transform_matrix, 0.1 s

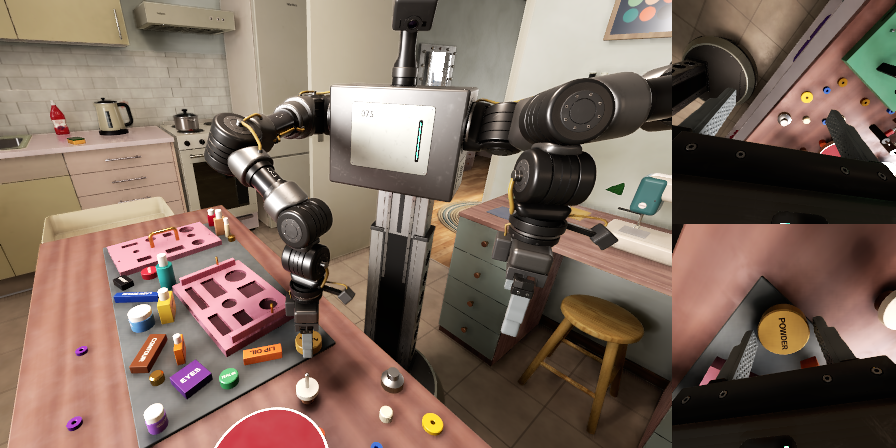R 491 -31 873, 0 0 -100, 86 50 0, 68. L 451 330 1083, 0 0 -100, 100 0 0, 110. Base. Camera 947 266 1413, -80 -41 -43, -46 89 2
right matrix: -0.503 0.864 -0.002 0.491 0.864 0.503 0.000 -0.031 0.001 -0.001 -1.000 0.873; gripper: 0.068
left matrix: 0.000 1.000 -0.003 0.451 1.000 0.000 0.001 0.330 0.001 -0.003 -1.000 1.083; gripper: 0.110
base: 0.000 0.000 0.000

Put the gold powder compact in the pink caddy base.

right matrix: -0.503 0.864 -0.001 0.491 0.864 0.503 0.000 -0.031 0.001 -0.001 -1.000 0.873; gripper: 0.055
